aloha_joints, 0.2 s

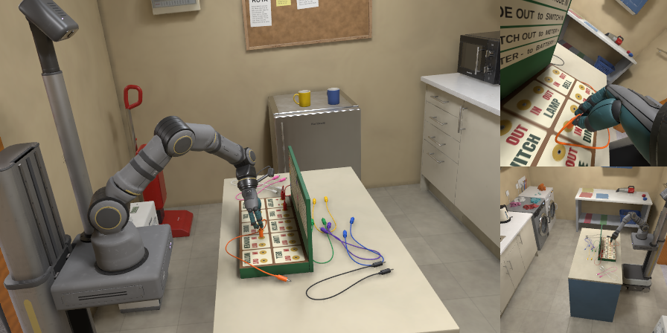R joints -9 44 33 91 128 -85 -13, 462 138 90, 20 -5 -98, -21 -98 0, 1, tips 13 32 105, 18 46 106, 4 45 105. Torso joints 542. Base. Camera 420 -1040 756, 2 93 -37, 99 -6 -9
[-0.165, 0.767, 0.572, 1.586, 2.228, -1.484, -0.222, 0.01, 0.013, 0.032, 0.105, 0.018, 0.046, 0.106, 0.004, 0.045, 0.105, 0.542, 0.000, 0.000, 0.000]

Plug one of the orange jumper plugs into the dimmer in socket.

[-0.169, 0.774, 0.570, 1.583, 2.226, -1.483, -0.218, 0.00, 0.014, 0.033, 0.105, 0.018, 0.045, 0.106, 0.004, 0.045, 0.105, 0.542, 0.000, 0.000, 0.000]
